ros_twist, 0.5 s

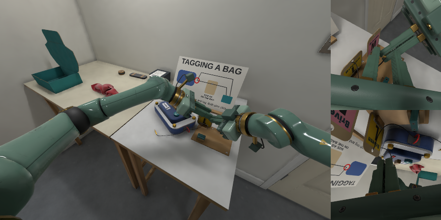R 601 3 113, 53 63 -57, -85 36 -39, 1. L 599 28 138, 22 -87 -44, -97 -25 0, 21. Base. Head 23 39. Camera 206 34 447, 71 31 -63, 40 -92 0

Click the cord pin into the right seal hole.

right_twist: {linear: {x: 0.000, y: 0.000, z: 0.000}, angular: {x: 0.00, y: 0.00, z: 0.00}}
right_gripper: {position: 0.000}
left_twist: {linear: {x: 0.001, y: 0.000, z: -0.001}, angular: {x: 0.00, y: 0.00, z: 0.00}}
left_gripper: {position: 0.000}
cmd_vel: {linear: {x: 0.000, y: 0.000}, angular: {z: 0.000}}
head: {pan: 0.00, tilt: 0.00}
